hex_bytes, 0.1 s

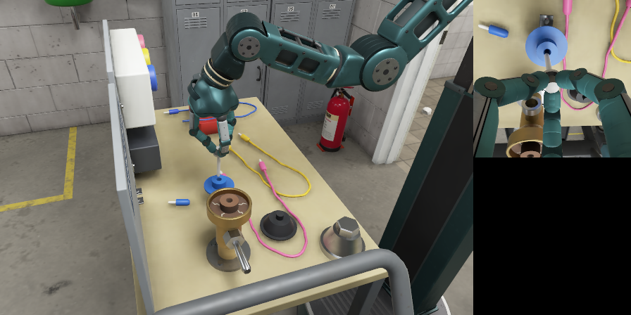R -27 427 607, 9 100 -1, 99 -10 -13, 9, tips 0 -13 151, 11 6 152, -12 7 152. Camera 583, 2 60 80, 100 -3 0

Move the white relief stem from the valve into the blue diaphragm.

8047F98277E4813802FFF800800800800800800800800800
